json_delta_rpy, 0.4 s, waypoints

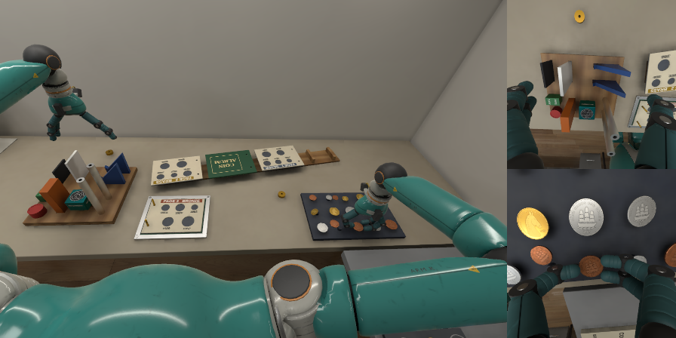R 361 -533 22, 0 -1 -100, -5 -100 1, 26, tips 0 -23 129, 12 20 131, -12 20 131. L 608 351 189, 0 0 -100, 0 -100 0, 126, tips 0 88 137, 12 -87 138, -12 -87 138. Base. Camera -30 -130 651, 72 -8 -68, -6 -100 6

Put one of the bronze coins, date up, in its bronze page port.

{"right": {"position": {"x": 0.1, "y": 2.3, "z": 15.8}, "rotation": {"roll": 0.0, "pitch": 0.0, "yaw": 0.5}, "grip": 0.09, "thumb": {"thumb_x": 0.0, "thumb_y": 5.0, "thumb_z": -1.8}, "index": {"index_x": 0.0, "index_y": -4.9, "index_z": -1.9}, "middle": {"middle_x": 0.0, "middle_y": -3.9, "middle_z": -1.1}}, "left": {"position": {"x": -0.2, "y": -0.2, "z": 0.2}, "rotation": {"roll": -0.1, "pitch": -0.1, "yaw": 0.0}, "thumb": {"thumb_x": 0.0, "thumb_y": 0.0, "thumb_z": -0.8}, "index": {"index_x": 0.0, "index_y": -1.4, "index_z": -1.1}, "middle": {"middle_x": 0.0, "middle_y": -0.2, "middle_z": 0.6}}, "base": {"forward": 0.5, "left": -0.1, "turn_left": 0.0}}
